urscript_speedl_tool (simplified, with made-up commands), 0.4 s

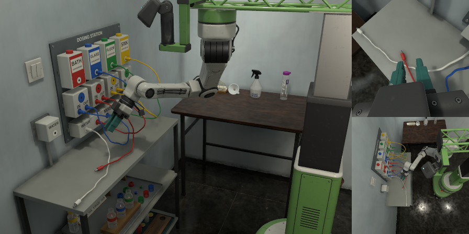R -305 669 1413, -57 75 -34, -51 0 86, 23. Base. Camera 842, -1 40 91, 100 2 0

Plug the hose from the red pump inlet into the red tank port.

speedl(in_tool([-0.055, -0.069, 0.206, 0.32, 0.01, -0.36]), a=5)
rq_move(192)
set_base([0.000, 0.000, 0.000])
